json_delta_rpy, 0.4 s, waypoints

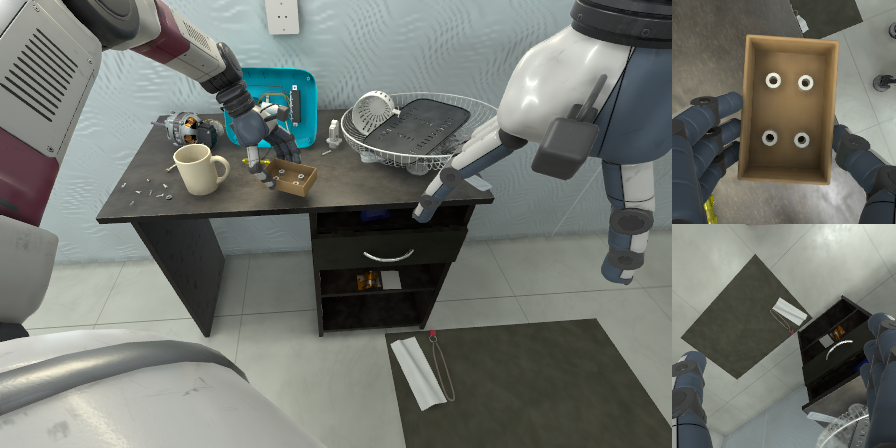R 460 25 1062, 0 0 -100, 0 100 0, 126, tips 0 -75 145, 23 74 147, 0 74 147, -23 74 147. L 647 489 814, 12 -42 -90, -98 -22 -3, 68, tips 0 45 145, 23 -40 147, 0 -40 147, -23 -40 147. Camera 217 45 1259, 58 39 -72, 56 -83 0

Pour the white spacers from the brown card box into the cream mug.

{"right": {"position": {"x": 0.0, "y": -0.6, "z": -0.1}, "rotation": {"roll": 0.1, "pitch": -0.1, "yaw": 0.0}}, "left": {"position": {"x": -18.0, "y": 37.2, "z": 79.2}, "rotation": {"roll": 8.9, "pitch": -2.4, "yaw": 6.4}, "grip": 0.42, "thumb": {"thumb_x": 0.0, "thumb_y": -7.0, "thumb_z": 0.0}, "index": {"index_x": 0.0, "index_y": 4.3, "index_z": -0.1}, "middle": {"middle_x": 0.0, "middle_y": 3.9, "middle_z": -0.1}, "ring": {"ring_x": 0.0, "ring_y": 3.2, "ring_z": -0.1}}}
